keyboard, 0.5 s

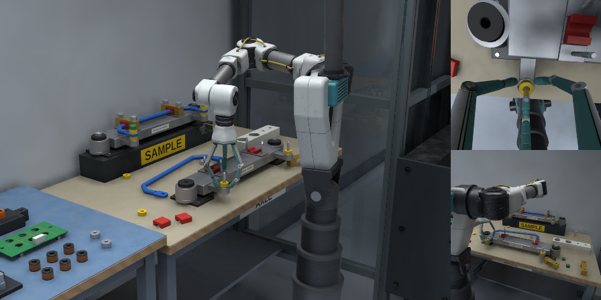R -3 759 1916, -1 100 1, 88 1 47, 36, tips 0 -24 199, 22 12 199, -21 12 199. Base. Camera 1648, 0 32 95, 100 0 0

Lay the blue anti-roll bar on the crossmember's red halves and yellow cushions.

> d1 r25 index -1 0 0
